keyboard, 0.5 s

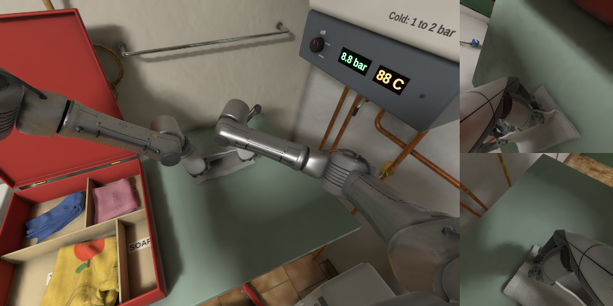R 59 594 590, -8 75 66, 42 63 -66, 0, tips 17 40 135, 24 53 135, 9 53 136, -11 52 132. L -115 596 517, 11 70 70, -52 -56 64, 0, tips 17 -42 135, 26 -54 136, 2 -53 136, -12 -50 131. Base. Head -12 46. Camera 647, 0 72 69, 100 0 0

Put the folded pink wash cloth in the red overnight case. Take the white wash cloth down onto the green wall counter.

R> d5 f19 s10 k2 l1 L> d5 f18 s9 k2 l1
